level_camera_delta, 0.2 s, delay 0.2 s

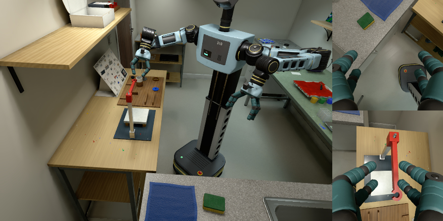R -135 489 981, -22 83 -51, -97 -21 8, 36, tips 19 -26 131, 19 26 131, -19 26 131, -19 -26 131. L 357 513 692, -34 91 -25, -59 0 81, 99, tips 19 58 131, 19 -57 131, -19 -58 131, -19 58 131. Base. Camera 886, 2 60 80, 100 -4 0

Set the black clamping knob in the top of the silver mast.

R497500505500500500501t500500500i500500500m500500500r500500500 L497498504500500500501t500500500i500500500m500500500r500501500 B480428428
